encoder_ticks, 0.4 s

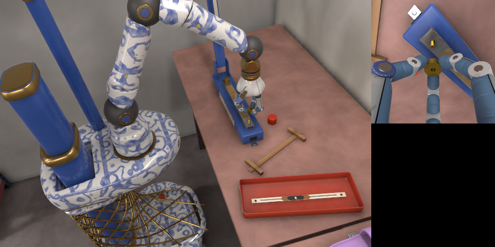R joints -9 22 -22 107 11 52 -120, 487 -68 898, 1 1 -100, -21 98 0, 19, tips 0 -17 146, 15 9 146, -16 9 146. Torso joints 459. Camera 130 -788 1662, 11 70 -71, 94 -30 -15
1946,2303,1794,3266,2173,2644,678,19,0,-17,146,15,9,146,-16,9,146,459

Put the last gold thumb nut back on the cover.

1964,2294,1796,3299,2167,2623,638,5,0,-10,143,4,3,141,-6,4,141,459
